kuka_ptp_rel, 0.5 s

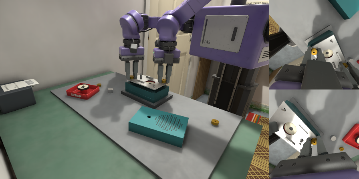R joints 90 31 90 88 -55 -110 -163, 548 -104 97, 0 1 -100, 97 -25 0, 21. L joints 142 -8 37 99 -8 -55 127, 451 -6 96, 0 0 -100, 89 -46 0, 21. Torso joints 727. Base. Camera 866 448 325, -47 -78 -42, -86 51 2

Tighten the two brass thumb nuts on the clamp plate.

R: PTP_REL {A1 5.73, A2 -0.06, A3 -6.75, A4 0.26, A5 2.24, A6 5.30, A7 32.74}
R: GRIP(11.4)
L: PTP_REL {A1 -5.01, A2 6.78, A3 5.83, A4 0.08, A5 -11.22, A6 -4.83, A7 -25.46}
L: GRIP(11.4)
SET_torso({t1 -3.9})
